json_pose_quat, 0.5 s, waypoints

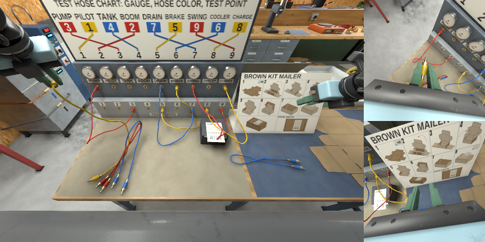R 504 -439 262, 57 0 -82, 0 -100 0, 27. L 481 372 355, 40 25 -88, 52 -85 -1, 14. Base. Head 0 47. Camera 141 0 551, 68 0 -73, 0 -100 0
{"right": {"position": [0.504, -0.439, 0.262], "rotation": [0.001, -0.954, -0.002, -0.301], "gripper": 0.027}, "left": {"position": [0.481, 0.372, 0.355], "rotation": [0.069, -0.934, -0.260, -0.235], "gripper": 0.014}, "base": [0.000, 0.000, 0.000], "head": [0.001, 0.819]}

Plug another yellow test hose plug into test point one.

{"left": {"position": [0.501, 0.384, 0.487], "rotation": [0.027, -0.969, -0.096, -0.225], "gripper": 0.000}}
